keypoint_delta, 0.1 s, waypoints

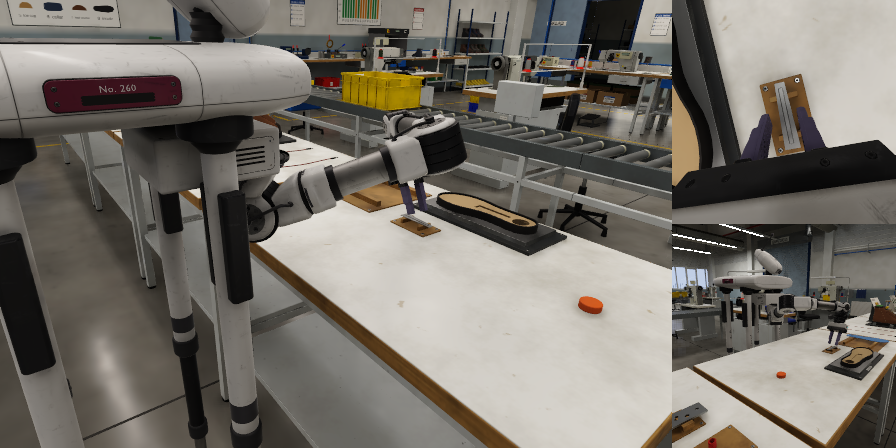R 220 419 1094, 25 90 -36, -82 1 -57, 34. Base. Camera 1320, 1 39 92, 100 -2 0

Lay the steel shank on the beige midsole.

R501519496502498498502499498 B500500500
